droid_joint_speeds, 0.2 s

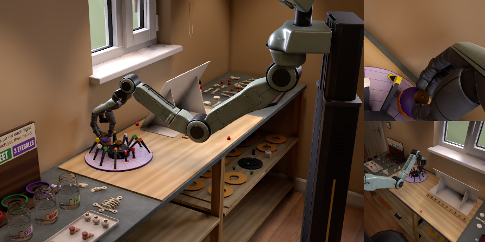R joints 14 45 78 0 -86 0, 805 -162 96, 0 -1 -100, 97 -25 0, 27, tips 19 33 148, 31 79 150, 8 79 149, -13 49 76. Torso joints 479. Base. Camera 281 1857 979, 9 -92 -37, -100 -10 1

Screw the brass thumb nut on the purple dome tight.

[0.26, 0.15, -0.31, 0.97, -0.02, -1.42, 0.77, 0.000, 0.000, 0.000, 0.000, 0.000, 0.000, 0.000, 0.006, 0.000, 0.000, -0.002, 0.006, 0.000, 0.000, 0.000, 0.00]
